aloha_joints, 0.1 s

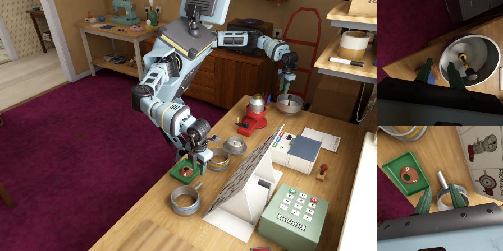R joints 127 81 -105 73 94 -84 -77, 443 -647 878, -2 1 -100, 93 -36 -2, 40. L joints 120 27 -99 65 95 -83 85, 636 210 875, -1 0 -100, 73 -69 -1, 36. Torso joints 386. Base. Camera 790 -1383 1687, -38 72 -58, 90 44 -3
[2.092, 0.467, -1.728, 1.141, 1.653, -1.453, 1.481, 0.32, 2.211, 1.416, -1.839, 1.283, 1.635, -1.472, -1.347, 0.36, 0.386, 0.000, 0.000, 0.000]

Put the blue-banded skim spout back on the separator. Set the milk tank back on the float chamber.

[2.086, 0.467, -1.734, 1.141, 1.648, -1.441, 1.482, 0.33, 2.175, 1.384, -1.908, 1.153, 1.682, -1.382, -1.635, 0.36, 0.389, 0.000, 0.000, 0.000]
